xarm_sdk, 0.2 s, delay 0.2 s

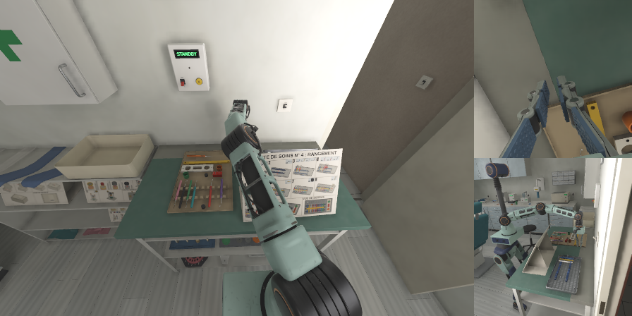R 728 83 61, 5 -1 -100, -100 7 -5, 16. Base. Camera 2 131 682, 72 -3 -69, -4 -100 0
arm.set_servo_cartesian([727.8, 82.5, 60.8, -177.4, -0.3, -93.9])
arm.set_gripper_position(100)
base.move(0.0, 0.0, 0.0)

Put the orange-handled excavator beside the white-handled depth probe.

arm.set_servo_cartesian([727.7, 83.1, 60.7, -177.4, -0.4, -93.9])
base.move(1.3, 32.8, 0.0)
